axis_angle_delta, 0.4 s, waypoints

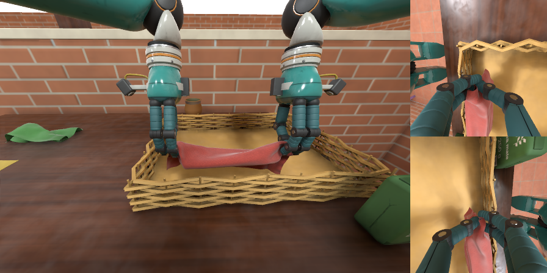R 435 -171 106, -29 0 -96, -96 -2 29, 0, tips 0 -6 143, 12 7 146, -12 7 146. L 428 71 107, -29 0 -96, 96 1 -29, 0, tips 0 3 143, 12 -2 144, -12 -9 146. Base. Head 0 29. Camera 199 0 260, 88 0 -48, 0 -100 0

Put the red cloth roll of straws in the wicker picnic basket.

right position: 0.0 0.0 -2.4; rotation: -0.01 1.00 0.00 3.8; thumb: 0.0 1.3 -0.7; index: 0.0 -1.2 -0.5; middle: 0.0 -1.2 -0.6
left position: 0.1 0.0 -2.4; rotation: 0.01 1.00 0.00 3.8; thumb: 0.0 -1.3 -0.7; index: 0.0 0.9 -0.4; middle: 0.0 1.4 -0.6
base: 0.0 0.0 0.0
